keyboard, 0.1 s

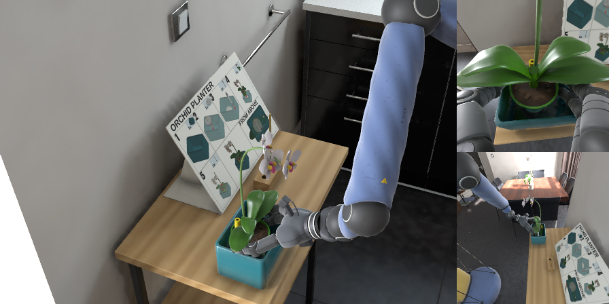R 15 1082 1003, -73 54 42, 54 7 84, 102, tips 0 -64 176, 15 61 178, -15 61 178. Base. Camera 1206, -3 64 77, 100 4 0

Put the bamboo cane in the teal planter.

> d11 r9 s7
